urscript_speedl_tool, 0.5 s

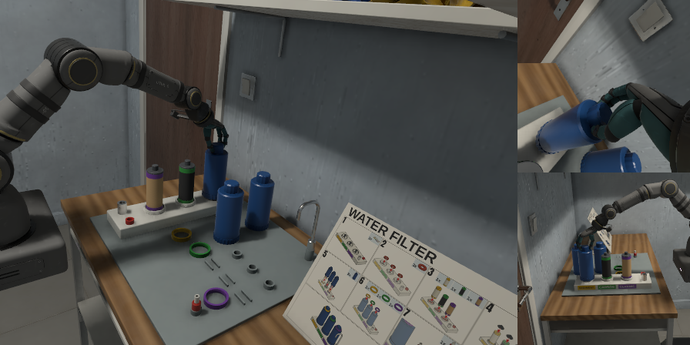R -92 382 1072, 15 99 6, 59 -14 79, 34, tips 8 18 103, 22 63 105, 6 66 105. Base. Camera 608, 5 39 92, 99 -12 0

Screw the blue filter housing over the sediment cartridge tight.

speedl(in_tool([0.000, 0.003, -0.002, -0.01, 0.01, 1.86]), a=5)
rq_move(195)
set_thumb([0.003, -0.010, 0.007])
set_index([-0.001, 0.004, 0.001])
set_middle([-0.001, 0.003, 0.003])
set_base([0.000, 0.000, 0.000])
